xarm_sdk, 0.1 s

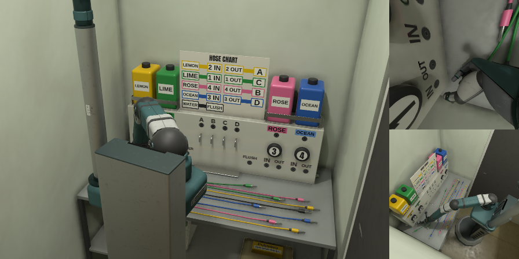R 602 532 70, 61 78 -13, 4 -19 -98, 22, tips 15 21 124, 15 73 126, 6 44 74. Base. Camera -812 -524 1072, 80 40 -45, 45 -89 1
arm.set_servo_cartesian([601.6, 531.7, 70.5, -97.4, -8.5, -36.7])
arm.set_gripper_position(193)
arm.move_thumb(14.7, 21.4, 124.5)
arm.move_index(15.1, 72.7, 125.9)
arm.move_middle(6.1, 43.8, 74.2)
base.move(0.0, 0.0, 0.0)

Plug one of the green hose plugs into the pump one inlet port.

arm.set_servo_cartesian([600.8, 529.2, 70.1, -98.1, -8.7, -36.6])
arm.set_gripper_position(234)
arm.move_thumb(14.8, 18.0, 124.4)
arm.move_index(15.0, 75.7, 125.8)
arm.move_middle(6.0, 43.8, 74.2)
